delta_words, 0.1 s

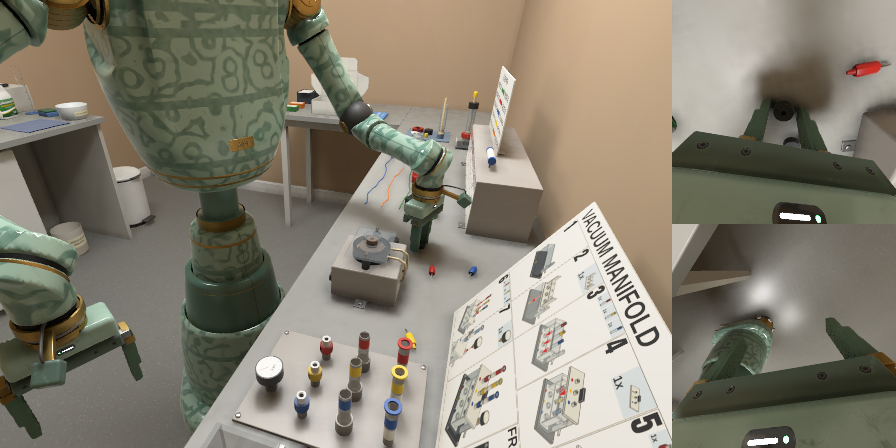R -326 446 319, 0 100 0, -71 0 -70, 110. L 212 467 761, 0 100 0, -63 0 -77, 38. Base. Camera 1282, 1 48 88, 100 -2 0

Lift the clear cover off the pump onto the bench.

R right 0 L up 7 tipaway 0
